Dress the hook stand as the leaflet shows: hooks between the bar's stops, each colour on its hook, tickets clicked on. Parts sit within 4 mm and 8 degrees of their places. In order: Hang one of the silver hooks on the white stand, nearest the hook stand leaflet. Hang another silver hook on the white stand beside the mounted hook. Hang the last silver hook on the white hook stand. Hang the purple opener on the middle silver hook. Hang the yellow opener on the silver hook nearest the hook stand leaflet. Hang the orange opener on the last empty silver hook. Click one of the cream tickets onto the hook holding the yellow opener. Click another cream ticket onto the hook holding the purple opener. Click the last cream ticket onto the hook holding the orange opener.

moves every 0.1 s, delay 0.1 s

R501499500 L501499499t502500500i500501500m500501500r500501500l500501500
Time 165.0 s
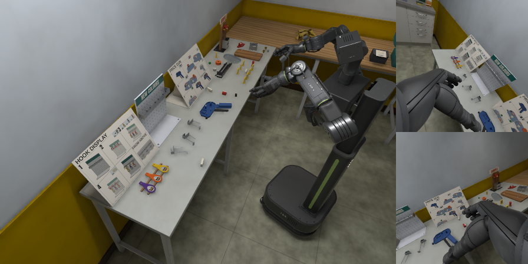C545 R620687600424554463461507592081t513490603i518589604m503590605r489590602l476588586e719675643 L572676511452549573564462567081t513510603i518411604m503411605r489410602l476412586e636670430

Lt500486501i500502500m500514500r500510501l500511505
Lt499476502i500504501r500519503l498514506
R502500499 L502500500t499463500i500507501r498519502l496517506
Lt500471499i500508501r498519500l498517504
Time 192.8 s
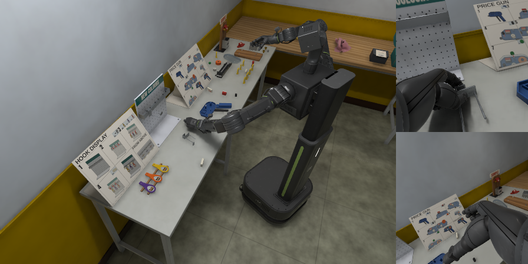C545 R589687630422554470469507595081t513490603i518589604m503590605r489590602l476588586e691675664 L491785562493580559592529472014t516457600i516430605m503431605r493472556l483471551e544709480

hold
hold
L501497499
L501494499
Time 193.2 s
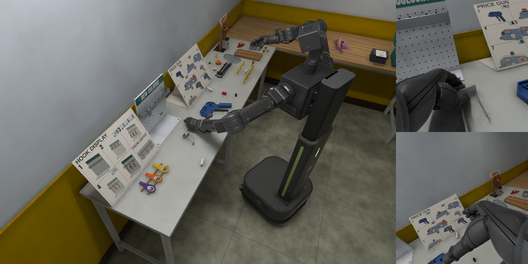C545 R589687630422554470469507595081t513490603i518589604m503590605r489590602l476588586e691675664 L491785562493580559592529472014t516457600i517430605m503431605r493472556l483471551e544709480

L501489500
L502484500
L502479500
L501475500
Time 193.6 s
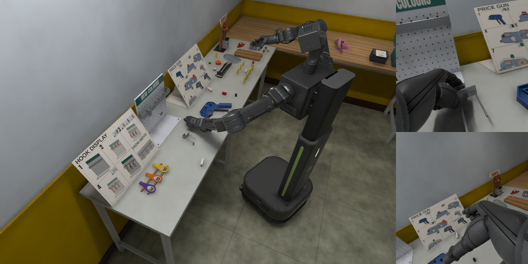C545 R589687630422554470469507595081t513490603i518589604m503590605r489590602l476588586e691675664 L491781562493580559592529472014t516457600i517430605m503431605r493472556l483471551e544706479

L501476500
L501480500
L502488500
hold
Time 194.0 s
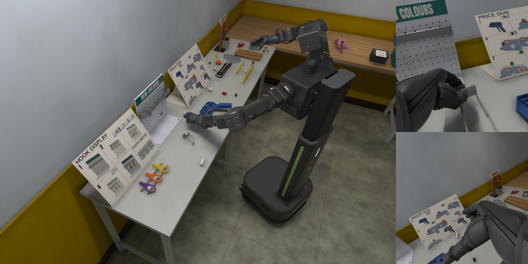C545 R589687630422554470469507595081t513490603i518589604m503590605r489590602l476588586e691675664 L491774562493580559592529472014t516457600i517430605m503431605r493472556l483471551e546702478

hold
hold
L498497497499502500500
L495494493497504499500
L490489487493508499500
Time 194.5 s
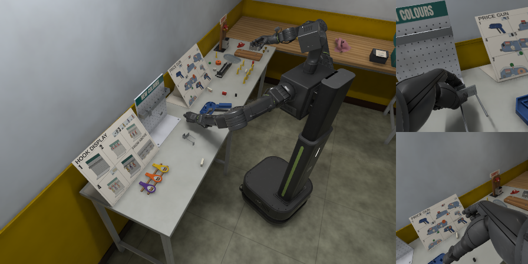C545 R589687630422554470469507595081t513490603i518589604m503590605r489590602l476588586e691675664 L490774562494581559591528471014t516457600i517430605m503431605r493472556l483471551e546701478

L487485482490511498500
L484480476487513498500
L483477472485515498500
L484474469483515498500
